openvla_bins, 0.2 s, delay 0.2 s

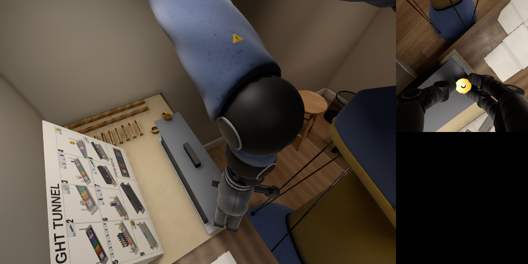R 77 198 490, -1 63 78, -26 75 -61, 18, tips 0 -21 176, 15 20 177, -15 19 178. Base. Camera 663, 1 -62 -78

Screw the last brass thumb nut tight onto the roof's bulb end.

128 128 128 128 132 133 32 128 118 131 128 136 130 128 136 131 128 128 128
